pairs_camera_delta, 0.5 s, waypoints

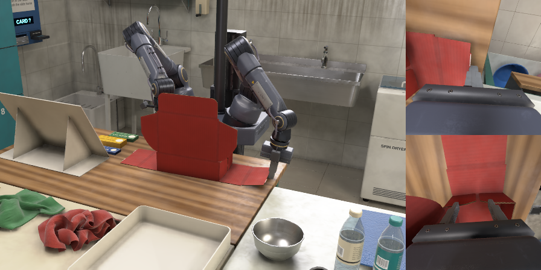R -152 33 1739, -2 94 35, 33 -33 88, 68. L 257 149 1658, -14 90 41, 93 26 -26, 0. Base. Camera 751, 2 -93 -36

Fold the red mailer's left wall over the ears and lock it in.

R: position x=+1 y=+6 z=+6 rotation rx=+0.5 ry=+0.0 rz=-0.1 grip=+1 | L: position x=-31 y=-64 z=-12 rotation rx=+5.6 ry=-5.8 rz=+15.0 | base forward=+0 left=+0 turn_left=+0.0
